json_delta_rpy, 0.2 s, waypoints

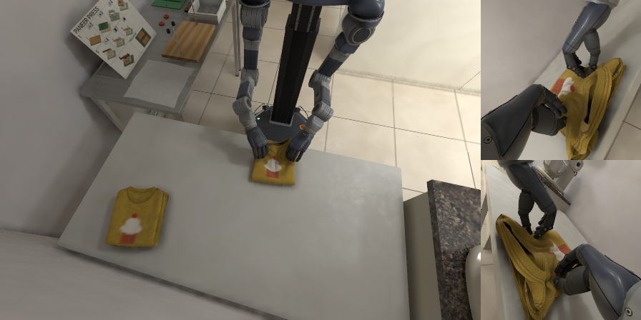R 532 -57 28, 25 19 -95, 69 66 31, 5, tips 15 37 124, 21 57 126, 4 58 125, -12 58 122, -28 60 109. L 513 73 28, 29 -9 -95, -83 47 -30, 5, tips 15 -38 124, 21 -58 126, 4 -57 125, -12 -58 122, -27 -60 109. Base. Camera 1023 -11 943, -42 -13 -90, -25 97 -3

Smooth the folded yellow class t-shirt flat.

{"right": {"position": {"x": -16.6, "y": -3.0, "z": 0.4}, "rotation": {"roll": 0.3, "pitch": 0.7, "yaw": -2.0}, "grip": 0.07, "thumb": {"thumb_x": 0.2, "thumb_y": -1.2, "thumb_z": -0.4}, "index": {"index_x": 0.0, "index_y": 0.5, "index_z": -0.4}, "middle": {"middle_x": 0.0, "middle_y": -0.2, "middle_z": 0.6}, "little": {"little_x": 0.1, "little_y": 0.0, "little_z": 0.0}}, "left": {"position": {"x": -10.0, "y": -2.5, "z": -0.5}, "rotation": {"roll": 0.7, "pitch": -0.2, "yaw": -2.0}, "grip": 0.07, "thumb": {"thumb_x": 0.3, "thumb_y": 2.1, "thumb_z": 0.8}, "index": {"index_x": 0.0, "index_y": 0.0, "index_z": -1.0}, "middle": {"middle_x": -0.1, "middle_y": -0.6, "middle_z": 0.0}, "ring": {"ring_x": 0.0, "ring_y": 0.1, "ring_z": 0.0}, "little": {"little_x": 0.1, "little_y": 0.0, "little_z": 0.0}}, "base": {"forward": -0.1, "left": 0.0, "turn_left": 0.0}}
